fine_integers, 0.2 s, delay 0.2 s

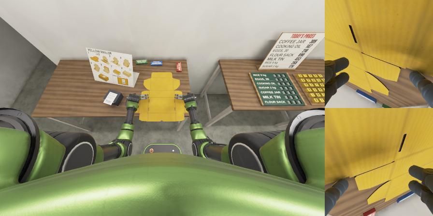R 594 -168 37, 55 40 -74, -13 91 39, 84, tips 0 -52 145, 12 49 147, -12 49 147. L 593 183 37, 55 -39 -74, 12 91 -39, 84, tips 0 52 146, 12 -50 147, -12 -50 147. Base. Head 0 66. Camera 93 0 910, 41 0 -91, 0 -100 0
59421,-16785,3690,-117,24786,5641,8427,0,-5192,14539,1152,4944,14698,-1151,4945,14698,59339,18293,3687,-17,24753,-5568,8439,0,5198,14559,1152,-4952,14684,-1151,-4951,14684,0,0,0,7,11516

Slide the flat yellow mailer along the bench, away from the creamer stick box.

54564,-16957,3637,-102,25157,5770,8542,0,-5295,14527,1151,4980,14697,-1151,4980,14697,54283,18144,3524,-117,25137,-5709,8580,0,5320,14546,1152,-5002,14698,-1151,-5002,14698,-5,-10,-2,1,11514
